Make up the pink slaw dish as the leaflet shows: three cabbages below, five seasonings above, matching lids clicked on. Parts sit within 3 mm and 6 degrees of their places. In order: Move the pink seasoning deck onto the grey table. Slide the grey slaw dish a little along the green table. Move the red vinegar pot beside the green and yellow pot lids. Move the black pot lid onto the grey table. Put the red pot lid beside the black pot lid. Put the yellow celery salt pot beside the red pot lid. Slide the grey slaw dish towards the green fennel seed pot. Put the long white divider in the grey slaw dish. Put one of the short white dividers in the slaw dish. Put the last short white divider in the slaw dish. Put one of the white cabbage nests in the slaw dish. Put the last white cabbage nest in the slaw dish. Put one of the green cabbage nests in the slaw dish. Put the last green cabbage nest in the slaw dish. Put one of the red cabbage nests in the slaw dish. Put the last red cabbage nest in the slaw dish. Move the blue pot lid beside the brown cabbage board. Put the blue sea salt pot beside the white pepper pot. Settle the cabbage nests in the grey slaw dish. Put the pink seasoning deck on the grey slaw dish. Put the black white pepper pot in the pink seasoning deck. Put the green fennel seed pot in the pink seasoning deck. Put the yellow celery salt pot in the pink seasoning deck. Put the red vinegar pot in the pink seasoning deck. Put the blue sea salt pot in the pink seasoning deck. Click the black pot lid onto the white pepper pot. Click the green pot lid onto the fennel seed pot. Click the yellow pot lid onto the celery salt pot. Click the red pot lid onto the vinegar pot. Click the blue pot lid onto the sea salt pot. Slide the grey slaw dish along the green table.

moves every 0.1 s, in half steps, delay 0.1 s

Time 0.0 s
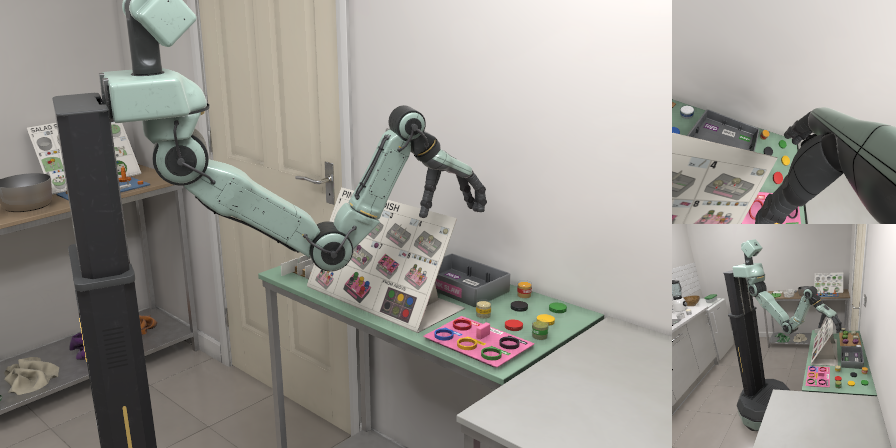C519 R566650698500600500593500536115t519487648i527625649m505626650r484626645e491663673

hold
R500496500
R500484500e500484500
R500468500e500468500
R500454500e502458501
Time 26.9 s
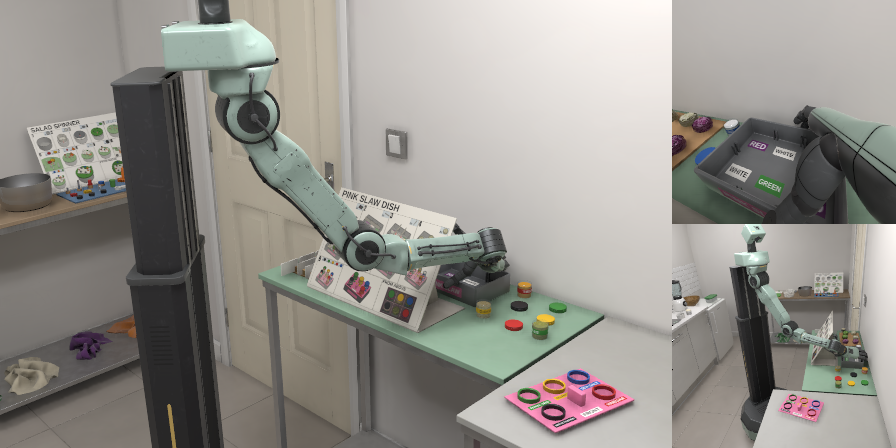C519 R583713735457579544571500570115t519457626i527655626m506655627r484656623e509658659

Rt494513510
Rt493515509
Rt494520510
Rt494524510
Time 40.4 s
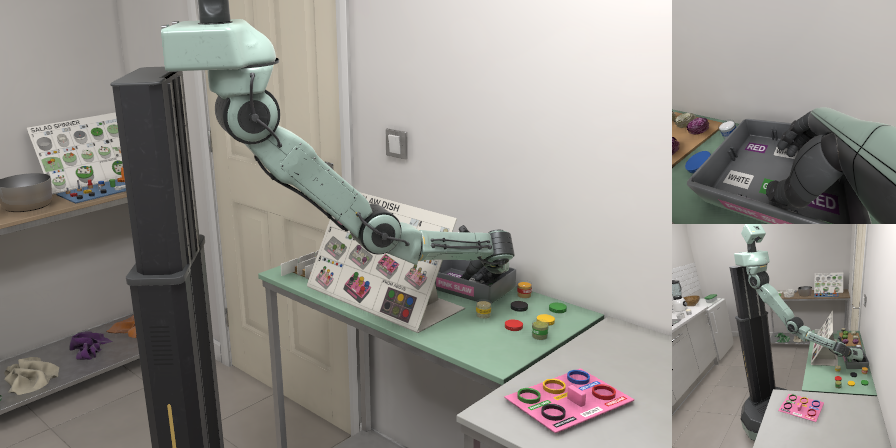C519 R587716740454578543568500573053t519520649i531592650m508592650r487548580e518649663

R496498501500490500500
R496498501500492500500
R498500502500494500500
R498500500
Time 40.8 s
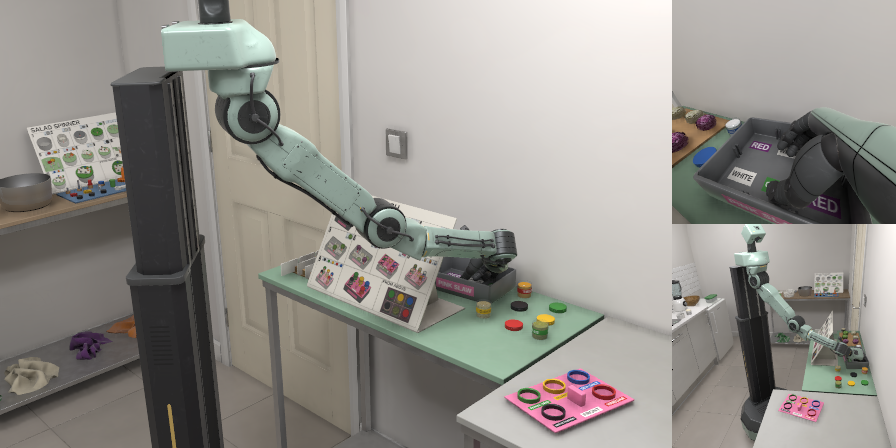C519 R586716740451578540563500578053t519520649i531592650m508592650r487548580e521646664

R500498500500498500500
hold
hold
hold
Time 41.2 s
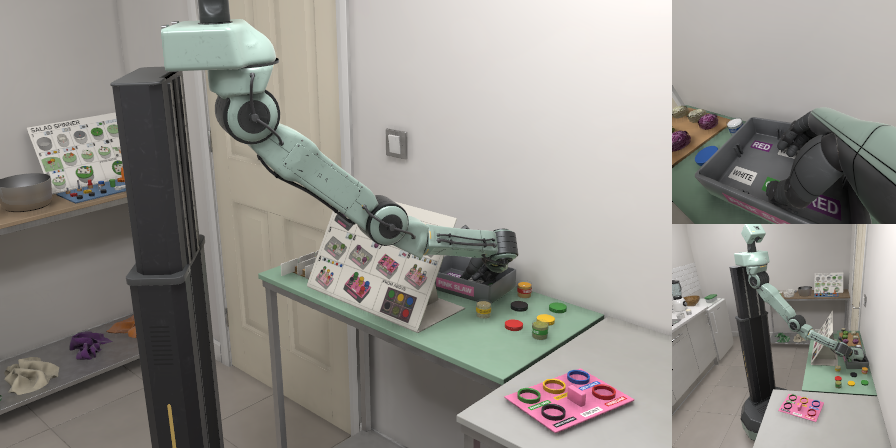C519 R586716740451578539562500579053t519520649i531592650m508592650r487548580e523645665

hold
Rm500499500
Rt500495501i498506501m499492497
Rt500484502i495515502m498474481
Rt500476500i494523500m499463458
Rt500476499i491525497m501472450
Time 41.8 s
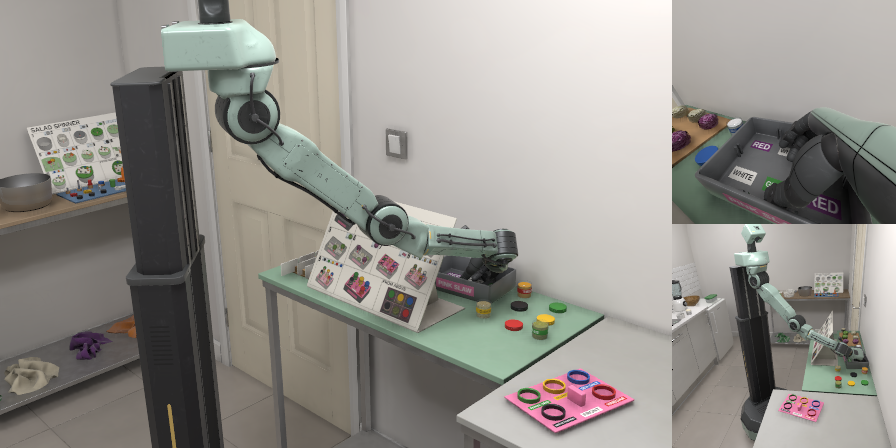C519 R586716740451578539562500578058t519511651i528603652m506573638r487548580e522645665

Rt501481497i493518496m502488462
Rt501486497m501497485
Rt501485496m500499493
Rt501482496i498509497m500500497
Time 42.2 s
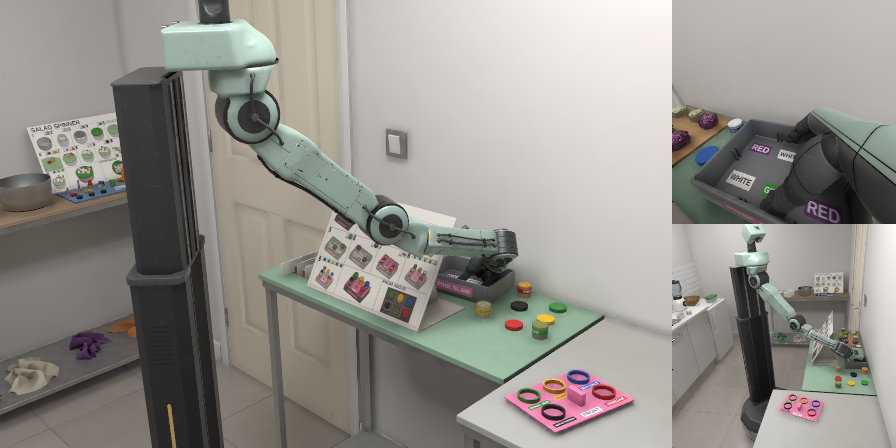C519 R586716740451578539562500579067t519499650i521618650m508552593r487548580e523645665

Rt502481495i498511497
Rt502479494i498512496
Rt502477493i498514495
Rt502476492i498516494
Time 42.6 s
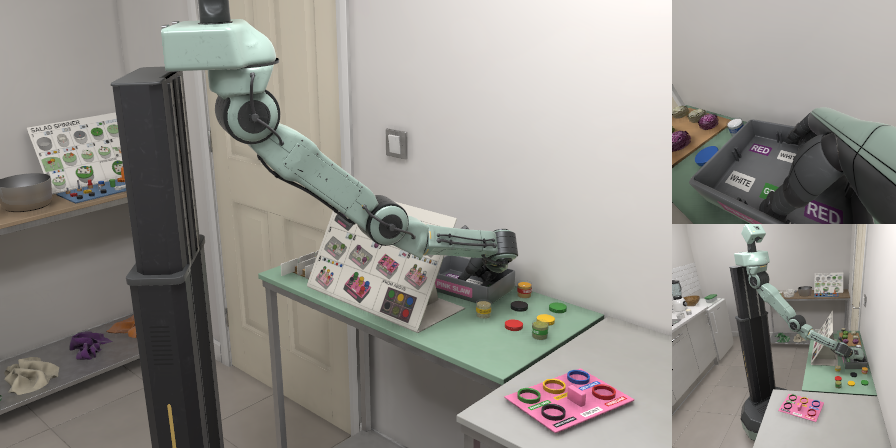C519 R586715740451578539562499579068t519497649i520617651m508552590r487548580e523645665

Rt503475491i498518493
Ri498521492
Rt505477492i499524491
Ri499526489
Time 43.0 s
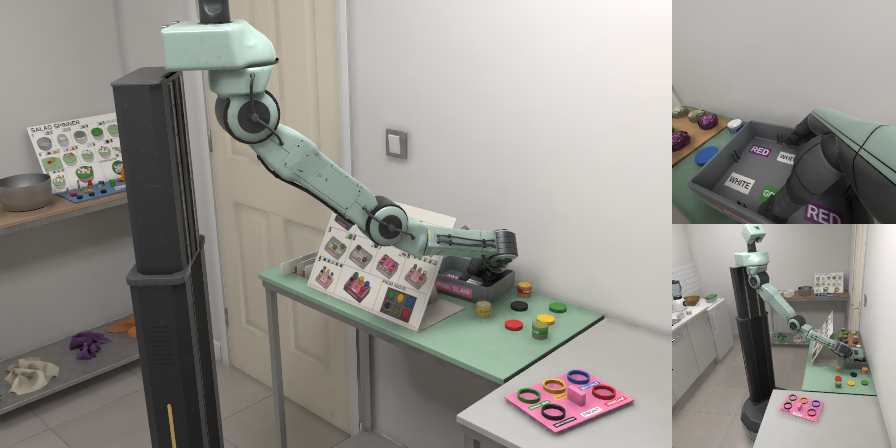C519 R586715740451578540562499579070t519495648i519614652m508552590r487548580e522645664

Rt502478492i499528488
Rt505478492i499530487
Rt502477492i499531486
Rt503477493i499533485
Rt500477493i499534484
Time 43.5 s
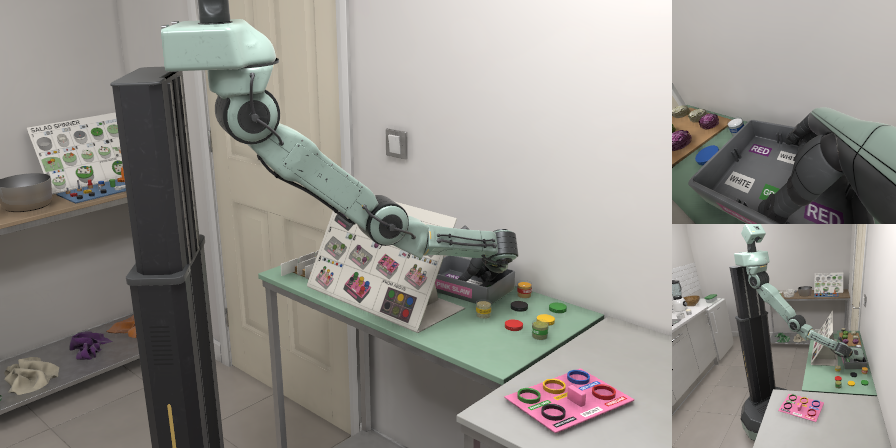C519 R586715740451578539561499579069t520496649i519615651m508552590r487548580e523645664

Rt501496499i500511496
Rt500500499i500503498
Rt500501499i500500499
Ri500501499
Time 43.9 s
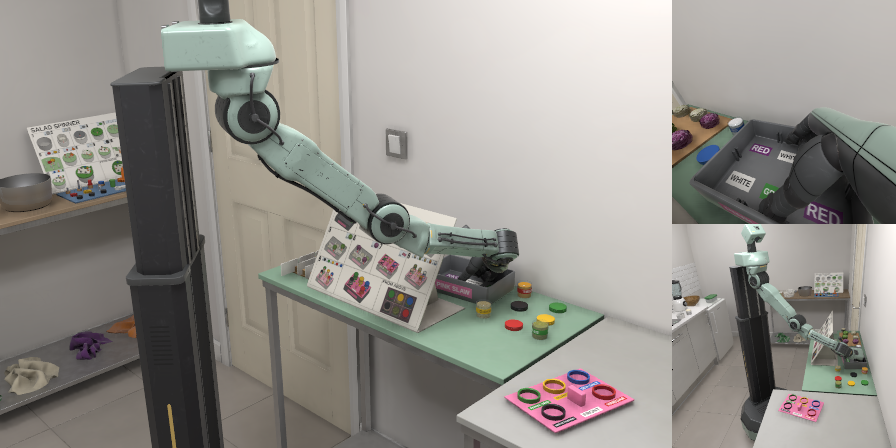C519 R586715740450578538561501579067t520498649i520615651m508552590r487548580e523644665

hold
Ri500504498
Rt500505501m500500499r500500499
Rt500515501i500494501m500500497r500500497
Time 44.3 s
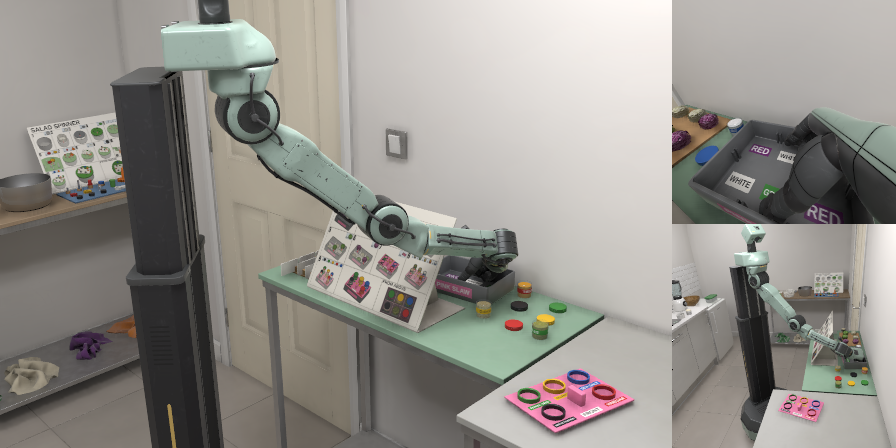C519 R586715740451578539562500579065t520499648i520612652m508552590r487548580e523645665

Rt500499500i500507498m499500500r500500499
Ri500507498m500500501r500500501
hold
hold
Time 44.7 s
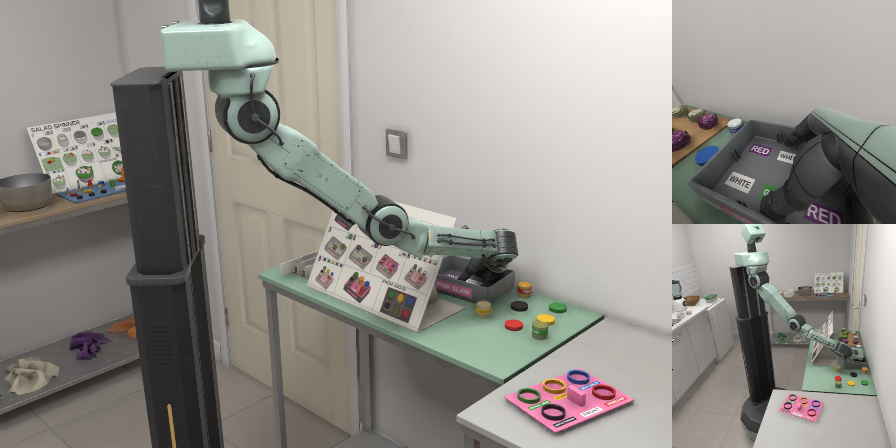C519 R586716740451578539562500579063t520500649i520611652m508552589r487548579e522645665

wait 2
Rt500506501i500504499m500500499r500500499
Rt500516501i500494501m500500497r500500497
Rt501526501i501483502m500499496r500500496
Rt501523499i501482501m500500496r500500496
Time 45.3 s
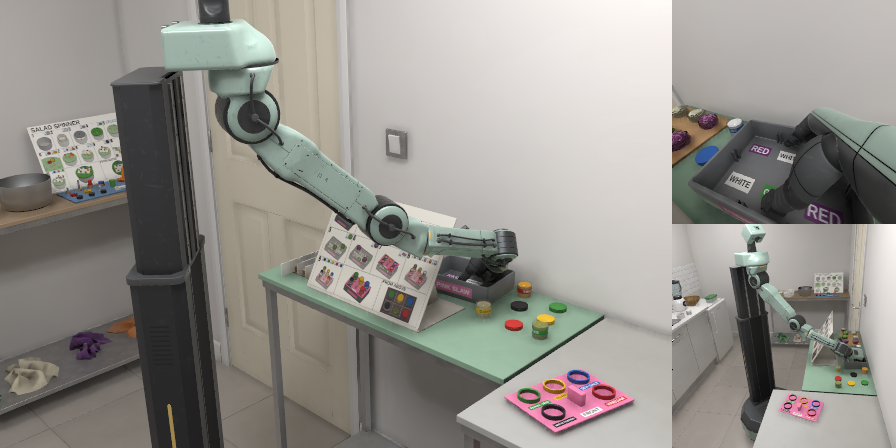C519 R586716740451578539562500579052t520509650i520606653m508552588r487549578e522645665

Rt500485499i499517497m500500503r500500502
Ri498523496r500500504
Rt499497500i499502497
Rt500523499i500476499
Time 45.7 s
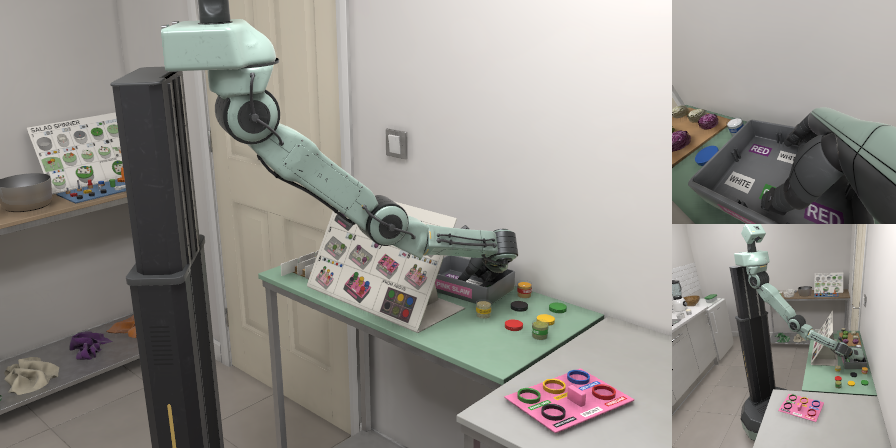C519 R586716740451578539562500579060t520503649i519613651m508552589r487548579e522645665

Rt500521499i500478499
Rt500507499i500492498
Rt500495500i500503499
Rt500490500i500508500
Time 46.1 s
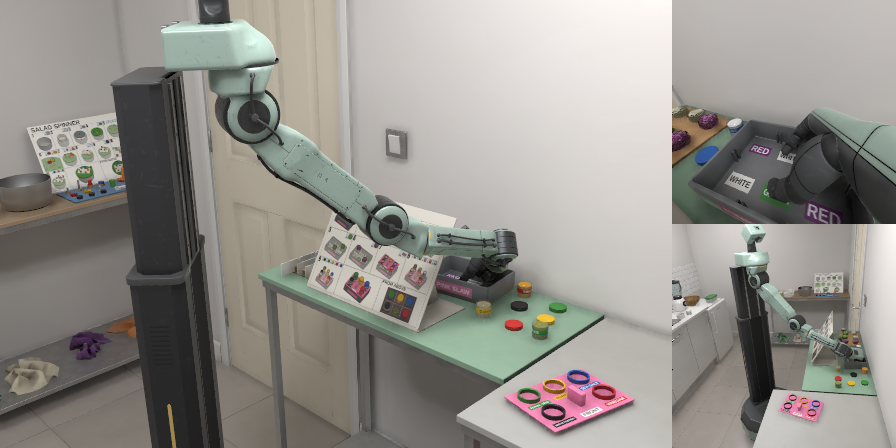C519 R586716740451578539562500579028t520524649i520589650m508552590r487549580e522645665

Rt500489500i500510500
Rt500489500i500511500
Rt500489500i500511500
Rt500489500i500511500
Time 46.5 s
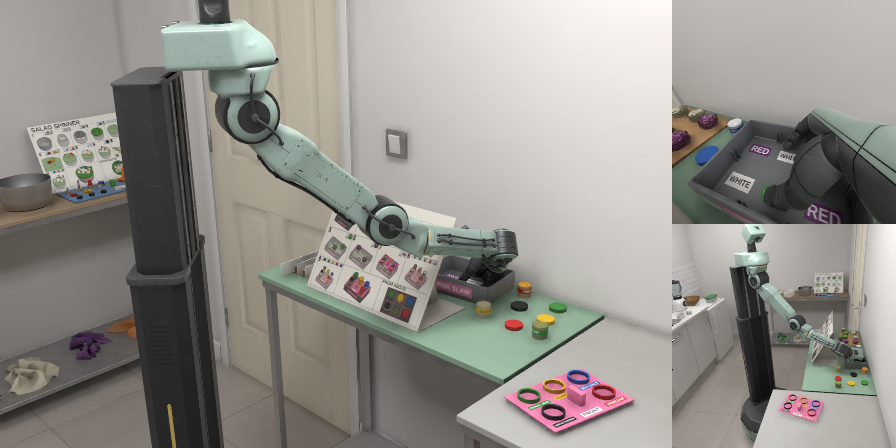C519 R586716740451578539562500579047t520511649i520602650m508552590r487549580e522645665

Rt500490500i500510500
hold
hold
hold
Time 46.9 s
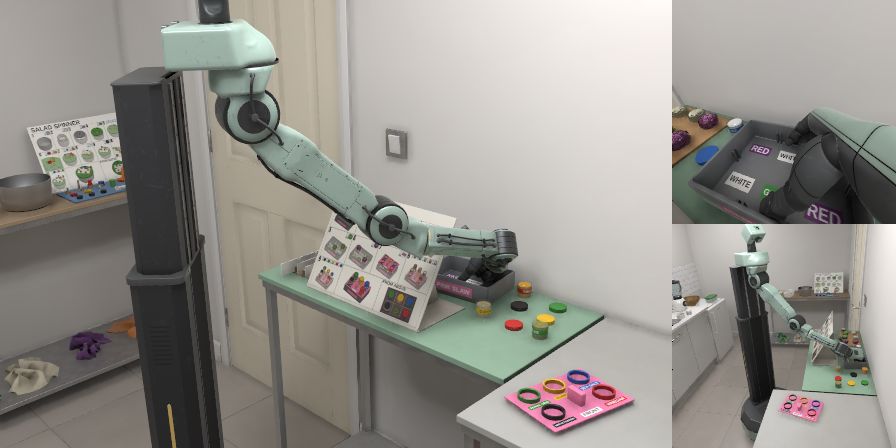C519 R586716740451578539562500579064t519499649i520612650m508552590r487549580e522645665

Ri500502499
hold
R500498500i500503499
R504494499500504500500
R506490497
R506488497500504500500i500504499
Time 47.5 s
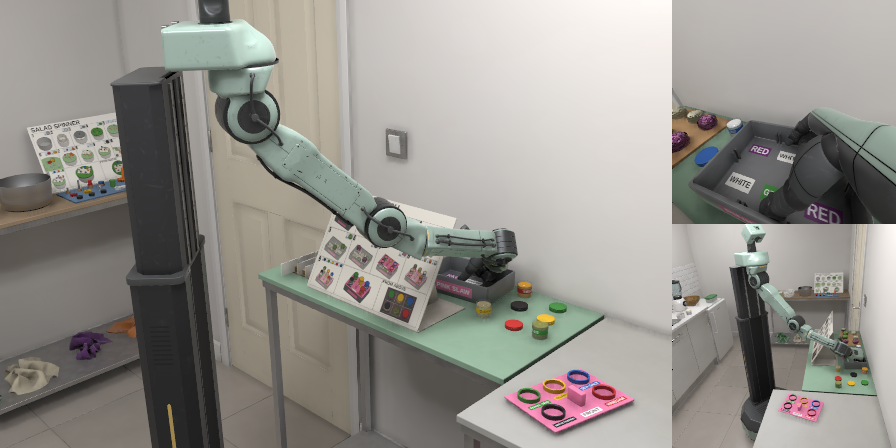C519 R586715740451578540563500578064t519499649i520612650m508552590r487549580e522646664

R506490497500504500500i500505499
R504496499
hold
Ri499505499
hold
Rt500496499i499508499
Rt500491499i500512498
